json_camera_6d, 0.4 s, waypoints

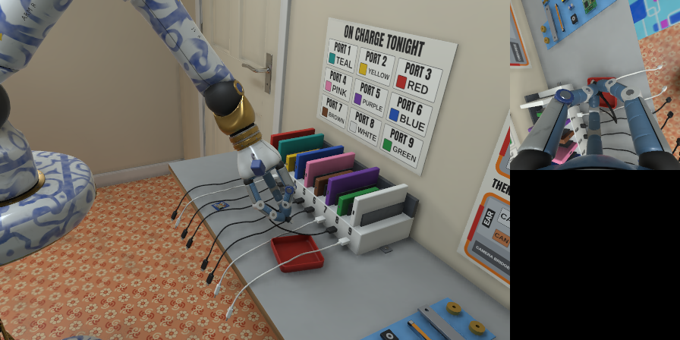R 57 81 751, 46 88 16, -77 30 56, 3, tips 0 -3 146, 11 5 147, -12 5 147. Base. Camera 1367, 4 -88 -47
{"arm": {"position": [0.057, 0.081, 0.751], "rotation": [-0.441, 0.375, -0.815, -0.774, 0.302, 0.557], "gripper": 0.003, "thumb": [0.000, -0.003, 0.146], "index": [0.011, 0.005, 0.147], "middle": [-0.012, 0.005, 0.147]}, "base": [0.000, 0.000, 0.000]}

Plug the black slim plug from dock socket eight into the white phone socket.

{"arm": {"position": [0.082, 0.073, 0.766], "rotation": [-0.094, 0.270, -0.958, -0.748, 0.616, 0.247], "gripper": 0.000, "thumb": [0.000, 0.005, 0.141], "index": [-0.003, -0.002, 0.139], "middle": [0.004, -0.002, 0.139]}, "base": [0.000, 0.000, 0.000]}
